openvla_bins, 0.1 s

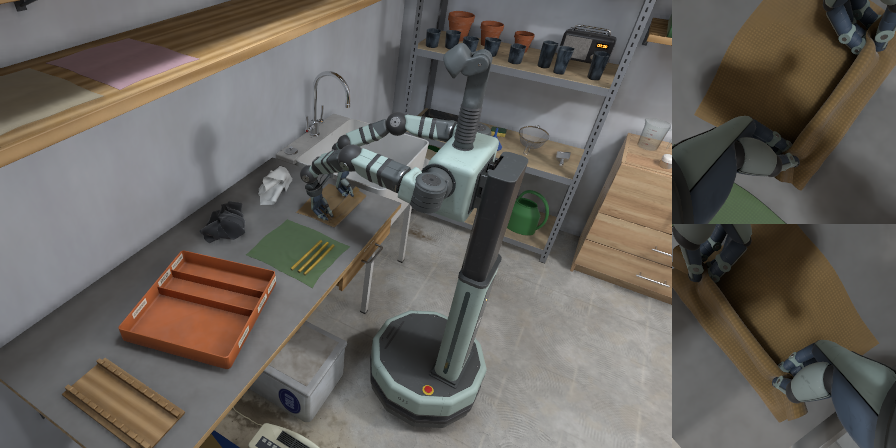R 68 -124 2021, 65 76 2, -59 48 65, 0, tips 12 40 102, 17 48 105, 3 47 105, -11 41 102. L -22 -35 1916, 67 74 4, 45 -37 -81, 0, tips 13 -35 105, 19 -45 106, 4 -43 104, -11 -38 102. Base. Camera 2039, 3 -78 -62

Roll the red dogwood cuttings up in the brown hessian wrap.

127 128 128 127 129 125 0 128 128 128 128 128 128 128 128 128 128 128 128 128 128 129 126 130 127 0 128 128 128 128 128 128 128 128 128 128 128 128 128 128 128
